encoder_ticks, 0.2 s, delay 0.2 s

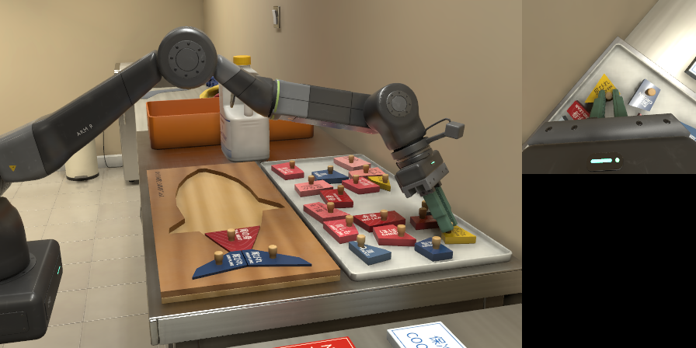R joints 5 70 31 -23 57 49, 871 -199 36, 36 -35 -86, -70 -71 0, 13. Torso joints 450. Base. Camera 372 -1033 417, 19 94 -30, 98 -20 -2
2102,2845,2400,1791,2696,2603,13,450,0,0,2048

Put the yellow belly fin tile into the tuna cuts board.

2101,2836,2391,1795,2714,2595,0,450,0,0,2048
